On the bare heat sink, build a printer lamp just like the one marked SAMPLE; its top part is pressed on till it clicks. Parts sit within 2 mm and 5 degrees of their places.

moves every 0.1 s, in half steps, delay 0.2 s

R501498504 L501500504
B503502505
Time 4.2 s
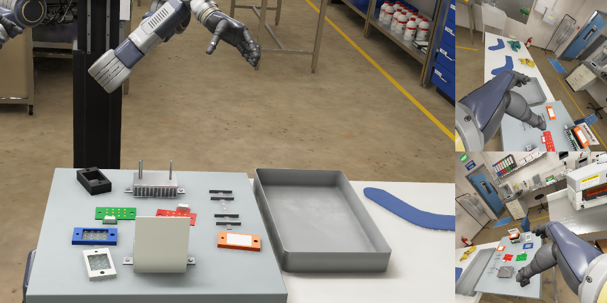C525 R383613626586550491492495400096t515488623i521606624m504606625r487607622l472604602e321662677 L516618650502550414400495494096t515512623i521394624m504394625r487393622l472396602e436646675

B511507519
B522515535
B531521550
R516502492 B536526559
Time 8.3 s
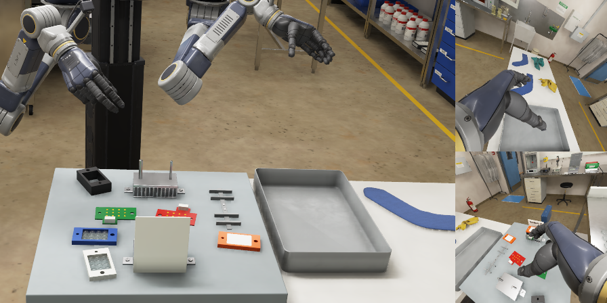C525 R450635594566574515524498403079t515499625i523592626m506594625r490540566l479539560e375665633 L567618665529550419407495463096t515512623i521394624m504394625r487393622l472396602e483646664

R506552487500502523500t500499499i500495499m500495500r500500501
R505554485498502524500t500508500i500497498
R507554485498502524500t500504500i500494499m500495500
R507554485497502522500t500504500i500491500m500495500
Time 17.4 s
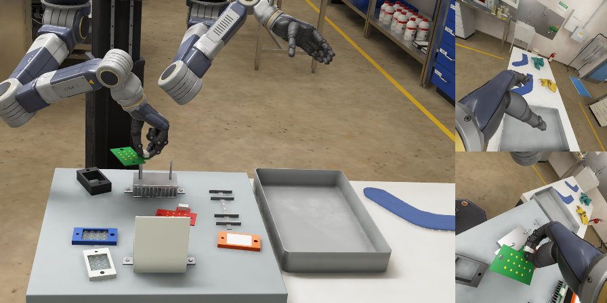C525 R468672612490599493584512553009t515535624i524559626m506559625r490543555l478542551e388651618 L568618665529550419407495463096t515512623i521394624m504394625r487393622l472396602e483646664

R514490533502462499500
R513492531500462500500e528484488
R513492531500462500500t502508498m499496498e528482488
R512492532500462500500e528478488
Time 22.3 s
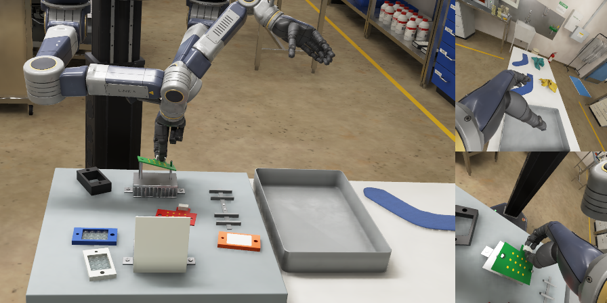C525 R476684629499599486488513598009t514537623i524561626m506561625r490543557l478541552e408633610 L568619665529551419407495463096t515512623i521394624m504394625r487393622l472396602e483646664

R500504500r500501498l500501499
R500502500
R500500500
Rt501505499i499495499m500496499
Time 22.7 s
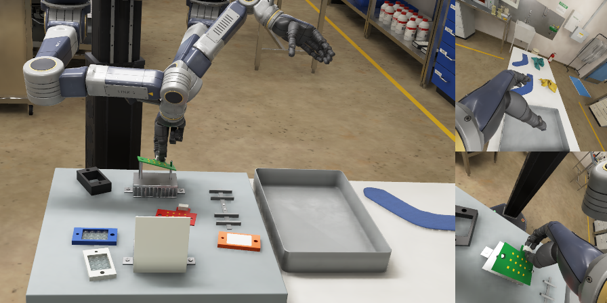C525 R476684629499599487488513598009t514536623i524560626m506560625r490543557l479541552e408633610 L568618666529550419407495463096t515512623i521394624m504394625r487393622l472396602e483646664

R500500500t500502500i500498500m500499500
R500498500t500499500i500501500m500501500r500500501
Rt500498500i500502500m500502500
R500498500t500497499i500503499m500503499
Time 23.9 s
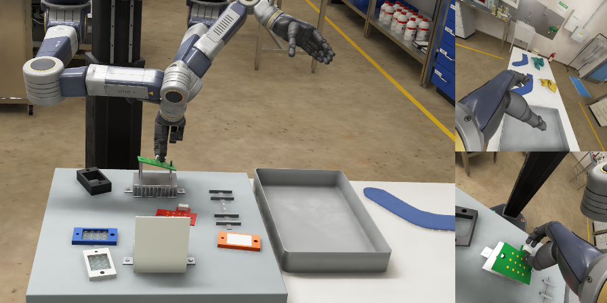C525 R476683629499599487488512598024t514528624i524567626m506567625r490539563l479538557e408633610 L568618665529550419407495463096t515512623i521394624m504394625r487393622l472396602e483645664

R501504502492500507500r500501501
R501504504485498512500t502497500r500501501
R502506506478498516500r500501501l500501501
R502506506475498518500
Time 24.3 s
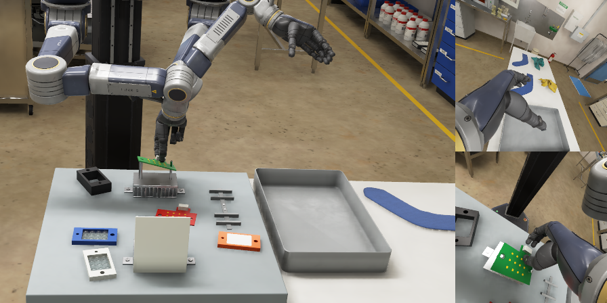C525 R476683629495598482487517598025t514527625i524566626m506567625r490539565l479538559e410632610 L568618666529550419407495463096t515512623i521394624m504394625r487393622l472396602e483646664

R502506506475496518500
R502504506479496514500
R501502504488498509500e525484504
R499500503495498504500t499501500
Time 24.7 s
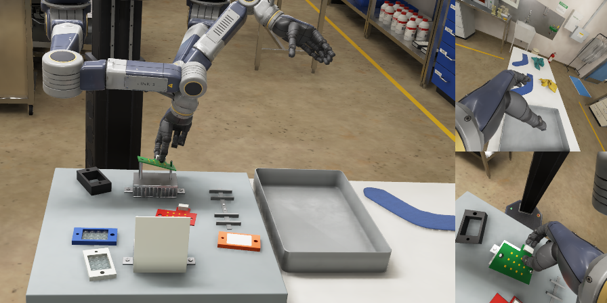C525 R476684629483591463481534592027t516525625i524566626m506567625r490540566l478539560e420627611 L568618665529550419407495463096t515512623i521394624m504394625r487393622l472396602e483646664

Rt499502500
hold
Rt499504500i500495500m500497500
Rt500505500i500493500m500495500
Rt500505500i500493500m500495500
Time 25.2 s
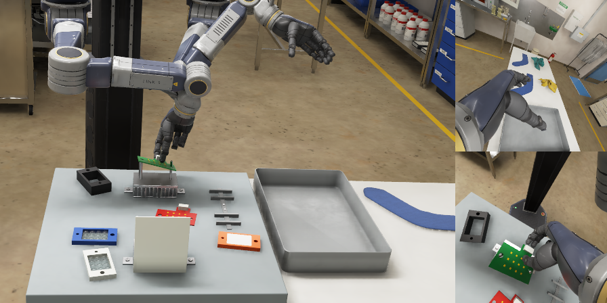C525 R476684629481590461480536591026t515526625i524566626m506567625r490540566l478539560e421625611 L568618665529550419407495463096t515512623i521394624m504394625r487393622l472396602e483646664

Rt500505500i500493499m500495500
Rt500505500i499498499m500495500
Rt500505500i499499499m500495500
Rt500506500m500500499
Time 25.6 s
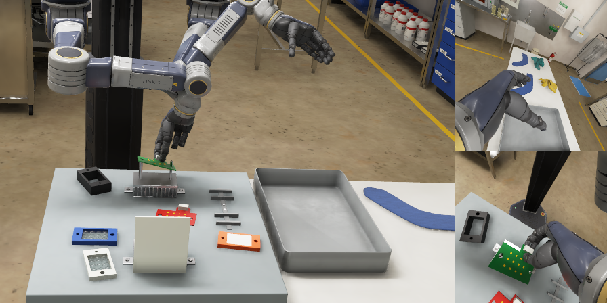C525 R476684629481590461480535591014t515532625i524560626m506561625r490540566l478539560e421625611 L568618665529550419407495463096t515512623i521394624m504394625r487393622l472396602e483646664

Rt500502499i500497499m500498499
Rt500506498i499495499m500495498r500500499l501500499
Rt500510496i499493498m499492497r500500497l501500497
hold
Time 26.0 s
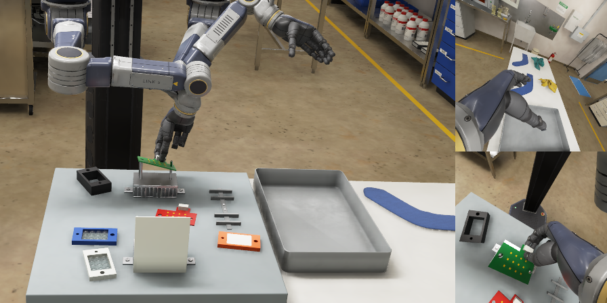C525 R476684629481590461480535591011t515535625i524560626m507561626r490540566l478539560e421625611 L568618665529550419407495463096t515512623i521394624m504394625r487393622l472396602e483646664

Rr500500497l501500497
Rt501509497r500500497
Rl500500498
Rr500500497l500500498
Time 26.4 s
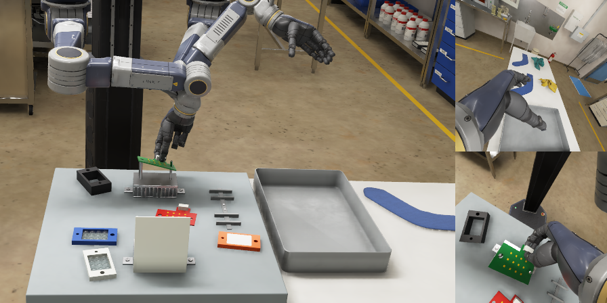C525 R476684630481590461480535591009t515535624i524559626m506559625r491540562l479539557e421625611 L568618665529550419407495463096t515512623i521394624m504394625r487393622l472396602e483646664

hold
R500498500502502499500r499501497l500501498
R500494500506502500500
R499492498513502500500
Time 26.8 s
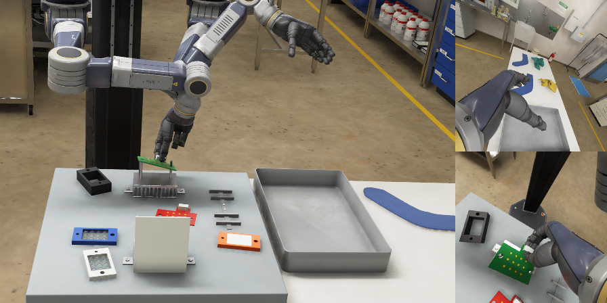C525 R476684630481590461480535591009t515535624i524559626m506559625r491540559l479539554e421625611 L568618665529550419407495463096t515512623i521394624m504394625r487393622l472396602e483646664

R501490497516504498500m500494498r500501499l500501498
R501488497518504496500
R499488496519504493500
R497488497516504492500r500502499
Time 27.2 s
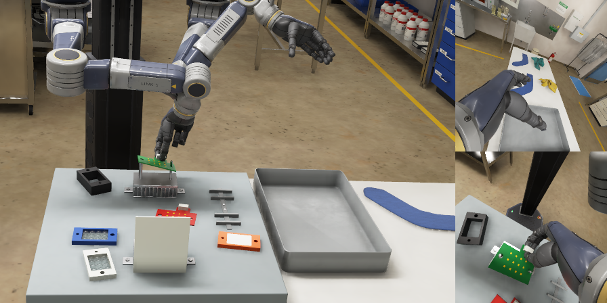C525 R476683629481594471482526595009t515535624i524559625m506559626r490541557l478541552e419627611 L568618665529550419407495463096t515512623i521394624m504394625r487393622l472396602e483646664

R497488497514502491500
R497488499511502490500
R496488499509500490500
R496490501505500490500
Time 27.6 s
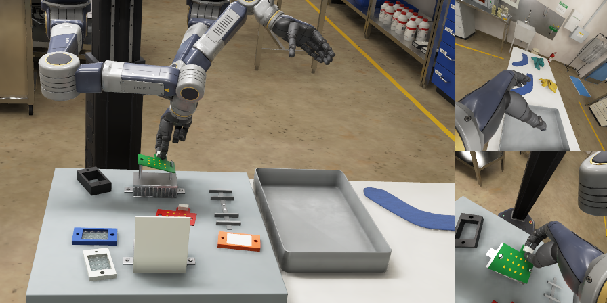C525 R476681629486598483485515598010t515534624i524559625m506559626r490543556l478541551e416629610 L568618665529550419407495463096t515512623i521394624m504394625r487393622l472396602e483646664

R496492501501500491500
R497494503502500493500
R497494503501500496500
hold
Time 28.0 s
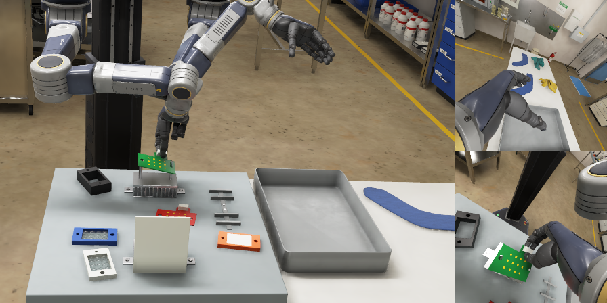C525 R476680628494599487487512598010t514533625i524558625m506559626r490543556l478541551e411631610 L568618665529550419407495463096t515512623i521394624m504394625r487393622l472396602e483646664

Rt503512497i499497499m500496498
hold
hold
Rt503513496i500497499
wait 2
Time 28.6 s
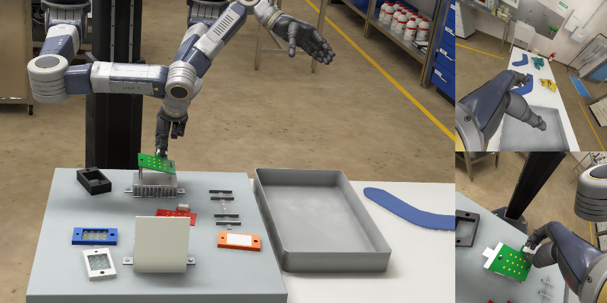C525 R476679628495599488487512598010t514533625i524558625m506558625r490543556l478541551e411631610 L568618665529550419407495463096t515512623i521394624m504394625r487393622l472396602e483646664

R498502505493500498500
R498504507487500498500e495488498
R498506507482500498500
R499506509478500497500
R497508510477500496500
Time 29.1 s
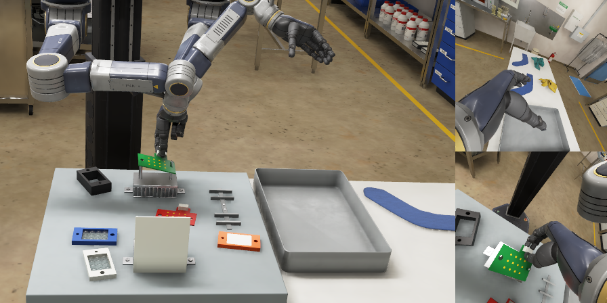C525 R476680629496598479487520597010t514534624i524558625m507559626r490543556l478541551e410629609 L568618665529550419407495463096t515512623i521394624m504394625r487393622l472396602e483646664

R497508510479500495500
R498506507482500496500
R500504506484500497500t503509497i499497499
R499502504491500499500t501503499i500499499m500498499
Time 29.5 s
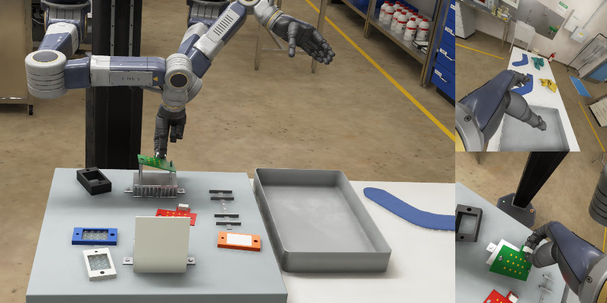C525 R476682630499594465488534593010t514534624i524558625m507559626r490543556l478541551e409628609 L568618665529550419407495463096t515512623i521394624m504394625r487393622l472396602e483646664

Rt500499500i500501500m500501500
Rt500498500i500502500m500502500
Rt500497500i500503500m500504500
Rt500496500i500504500m500504500
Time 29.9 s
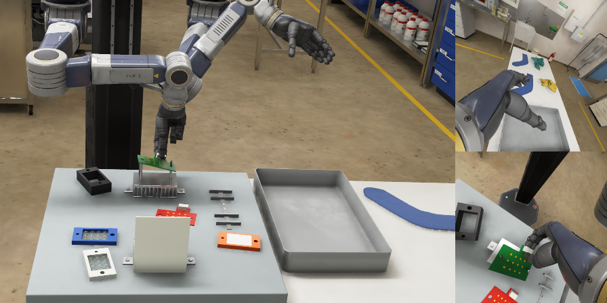C525 R476682630500592460488540591012t514533624i524559625m507560626r490543556l478541551e410627609 L568618665529550419407495463096t515512623i521394624m504394625r487393622l472396602e483646664

Ri500504500m500504500r500498504l500500503
Rm500502500r500499503l500499503
Rt501500500r500498506l501498506
R501500502499500504500r500500504
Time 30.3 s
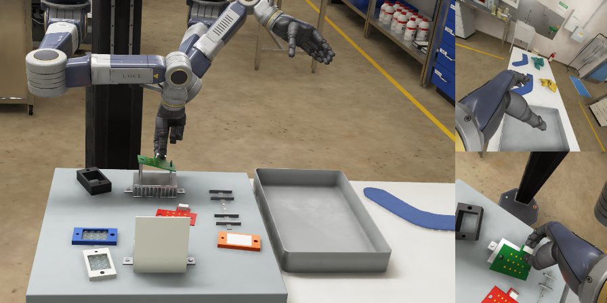C525 R476682630500592460488539591021t514529624i524564625m507565626r490542558l478541553e410627609 L568618665529550419407495463096t515512623i521394624m504394625r487393622l472396602e483646664

R501502502501500508500r500500504l500500503
R503504501504500516500r500500502l500500502
R504504499506500521500r500500502l500500502e537490503
R504504499506500521500
